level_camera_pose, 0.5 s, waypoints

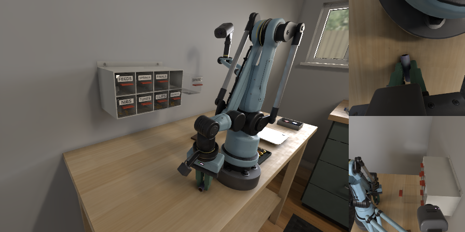R 113 381 420, 11 98 16, 82 0 -57, 16. Camera 399, 2 35 93, 100 -5 0
R528595355511598516582500443016

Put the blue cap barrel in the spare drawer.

R525588357504599516586505449000
